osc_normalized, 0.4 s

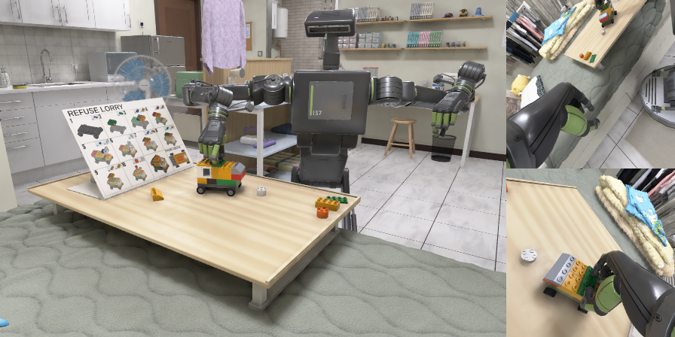R 418 -361 203, -6 0 -100, 100 -8 -6, 13, tips 18 26 104, 18 66 103, 6 44 72, -10 40 64, -21 39 58. L 235 359 286, -1 0 -100, -65 76 1, 8, tips 15 -31 125, 15 -63 125, 6 -44 75, -10 -40 66, -22 -39 59. Base. Camera 1512 -102 529, -95 -13 -29, -13 99 0

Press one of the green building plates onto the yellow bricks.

[-0.003, 0.001, 0.000, 0.000, 0.000, 0.000, 0.77, 0.000, -0.022, 0.009, -0.007, 0.017, 0.011, 0.000, 0.001, -0.027, 0.001, -0.001, -0.026, 0.004, 0.000, -0.015, 0.000, 0.000, 0.000, 0.000, 0.000, 0.000, 0.84, 0.000, 0.000, 0.000, 0.000, 0.000, 0.000, 0.000, 0.000, 0.000, 0.000, 0.000, 0.000, 0.000, 0.000, 0.000, 0.000, 0.000, 0.000]
